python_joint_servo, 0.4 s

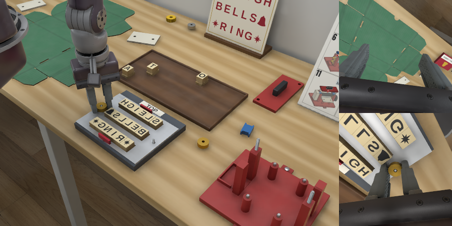R joints 3 47 45 100 0 -12 -42, 312 -203 834, 0 0 -100, -62 78 0, 25. L joints 1 19 37 86 0 38 -1, 459 199 1052, 0 0 -100, 0 100 0, 94. Torso joints 838. Base. Camera -277 -563 1396, 71 23 -66, 30 -95 -1
right.servo_j([0.054, 0.823, 0.778, 1.753, 0.003, -0.210, -0.731])
right.gripper.move(0.025)
left.servo_j([0.025, 0.338, 0.652, 1.494, -0.001, 0.657, -0.024])
left.gripper.move(0.094)
torso.move(0.838)
base.move(0.000, 0.000, 0.000)

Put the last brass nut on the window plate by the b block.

right.servo_j([0.053, 0.822, 0.778, 1.753, 0.003, -0.209, -0.720])
right.gripper.move(0.040)
base.move(0.000, 0.000, -0.001)
